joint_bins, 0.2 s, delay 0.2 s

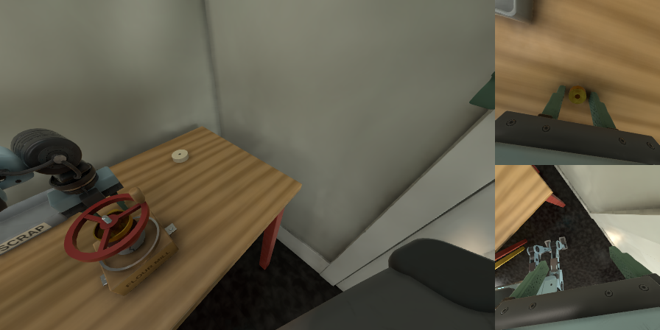R joints 56 131 11 112 -40 104 -156, 299 -399 344, 0 0 -100, 0 -100 0, 110. L joints 134 39 -107 91 -82 80 79, 570 223 17, -1 0 -100, 48 -88 0, 44. Torso joints 304. Base. Camera 223 -29 410, 69 -26 -68, -35 -93 0

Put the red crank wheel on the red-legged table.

128 128 128 128 128 128 128 255 138 129 136 128 136 143 107 194 128 128 128 128
